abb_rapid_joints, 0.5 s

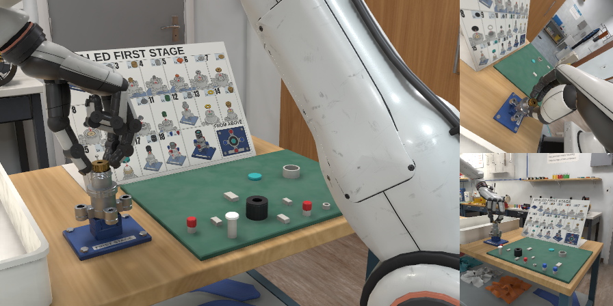R joints -19 28 78 -74 116 71, 624 52 143, -13 -5 -99, 1 -100 5, 23, tips 21 43 177, 33 88 178, 8 88 178, -14 61 80, -31 59 72. Torso joints 448. Base. Camera -97 340 406, 75 -57 -32, -61 -79 0
MoveAbsJ [-19.0,28.0,77.7,-74.2,116.4,71.1], vmax, fine, tool0;
g_MoveTo 23.4;
Set_thumb [21.3,43.2,176.9];
Set_index [33.3,87.9,178.0];
Set_middle [8.3,87.9,177.7];
Set_ring [-14.2,60.8,79.6];
Set_little [-30.9,59.3,72.3];
Set_torso [447.8];
Set_base [0.0,0.0,0.0];

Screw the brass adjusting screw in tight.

MoveAbsJ [-18.8,8.3,104.7,-64.2,69.1,61.0], vmax, fine, tool0;
g_MoveTo 33.5;
Set_thumb [21.3,39.2,176.9];
Set_index [33.3,92.9,178.0];
Set_middle [8.3,92.9,177.7];
Set_ring [-14.0,58.0,90.5];
Set_little [-30.3,57.1,77.4];
Set_base [0.1,0.1,0.0];
